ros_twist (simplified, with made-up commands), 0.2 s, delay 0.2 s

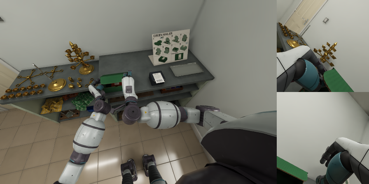R 552 -51 230, 80 -17 -57, 56 -12 82, 38, tips 21 29 153, 30 87 155, 6 87 155. L 695 158 121, 89 -41 -23, -44 -89 -11, 0, tips 22 -45 153, 30 -67 155, 6 -64 153. Base. Camera 145 -17 694, 54 -13 -83, -24 -97 0

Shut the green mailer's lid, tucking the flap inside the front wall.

right_twist: {linear: {x: 0.130, y: 0.117, z: 0.005}, angular: {x: 0.02, y: 0.24, z: 0.53}}
right_gripper: {position: 0.038}
right_thumb: {thumb_x: 0.000, thumb_y: 0.000, thumb_z: 0.000}
right_index: {index_x: 0.000, index_y: 0.000, index_z: 0.000}
right_middle: {middle_x: 0.000, middle_y: 0.000, middle_z: 0.000}
left_twist: {linear: {x: 0.000, y: 0.000, z: 0.000}, angular: {x: 0.00, y: 0.00, z: 0.00}}
left_gripper: {position: 0.000}
left_thumb: {thumb_x: 0.000, thumb_y: 0.000, thumb_z: 0.000}
left_index: {index_x: 0.000, index_y: 0.000, index_z: 0.000}
left_middle: {middle_x: 0.000, middle_y: 0.000, middle_z: 0.000}
cmd_vel: {linear: {x: 0.000, y: 0.000}, angular: {z: 0.00}}
